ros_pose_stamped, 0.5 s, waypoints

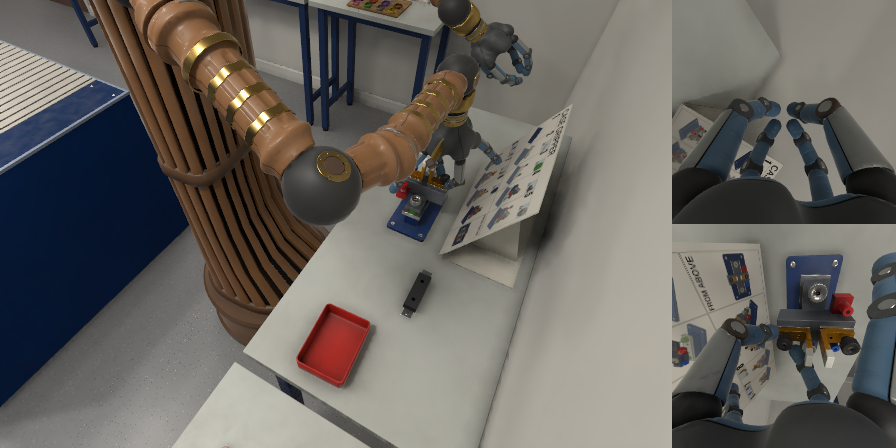R 593 36 159, 11 8 -99, -63 77 0, 28, tips 0 -24 178, 135 0 166, 0 24 179, -136 0 166. L 674 460 238, 75 27 -60, -10 95 29, 19, tips 0 19 179, 20 0 179, 0 -19 179, -19 0 179. Base. Camera 654 -721 845, -27 57 -78, 90 43 0
right_pose: {position: {x: 0.5934, y: 0.0364, z: 0.1585}, orientation: {x: -0.335, y: 0.939, z: 0.021, w: 0.066}}
right_gripper: {position: 0.0282}
right_thumb: {thumb_x: 0.0000, thumb_y: -0.0238, thumb_z: 0.1783}
right_index: {index_x: 0.1354, index_y: 0.0000, index_z: 0.1659}
right_middle: {middle_x: 0.0004, middle_y: 0.0240, middle_z: 0.1788}
right_ring: {ring_x: -0.1356, ring_y: 0.0002, ring_z: 0.1660}
left_pose: {position: {x: 0.6740, y: 0.4597, z: 0.2380}, orientation: {x: 0.014, y: 0.896, z: 0.157, w: 0.416}}
left_gripper: {position: 0.0193}
left_thumb: {thumb_x: 0.0000, thumb_y: 0.0195, thumb_z: 0.1790}
left_index: {index_x: 0.0201, index_y: -0.0002, index_z: 0.1792}
left_middle: {middle_x: 0.0000, middle_y: -0.0194, middle_z: 0.1790}
left_ring: {ring_x: -0.0193, ring_y: -0.0002, ring_z: 0.1793}
base: {forward: 0.0000, left: 0.0000, turn_left: 0.000}

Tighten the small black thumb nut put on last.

right_pose: {position: {x: 0.5926, y: 0.0365, z: 0.1587}, orientation: {x: -0.363, y: 0.928, z: 0.029, w: 0.074}}
right_gripper: {position: 0.0261}
right_thumb: {thumb_x: 0.0000, thumb_y: -0.0220, thumb_z: 0.1784}
right_index: {index_x: 0.1457, index_y: 0.0000, index_z: 0.1581}
right_middle: {middle_x: -0.0001, middle_y: 0.0210, middle_z: 0.1788}
right_ring: {ring_x: -0.1460, ring_y: 0.0001, ring_z: 0.1577}
left_pose: {position: {x: 0.6740, y: 0.4596, z: 0.2382}, orientation: {x: 0.014, y: 0.896, z: 0.157, w: 0.416}}
left_thumb: {thumb_x: 0.0000, thumb_y: 0.0203, thumb_z: 0.1788}
left_index: {index_x: 0.0199, index_y: 0.0007, index_z: 0.1792}
left_middle: {middle_x: 0.0001, middle_y: -0.0198, middle_z: 0.1792}
left_ring: {ring_x: -0.0194, ring_y: -0.0002, ring_z: 0.1792}
base: {forward: -0.0001, left: -0.0001, turn_left: 0.000}
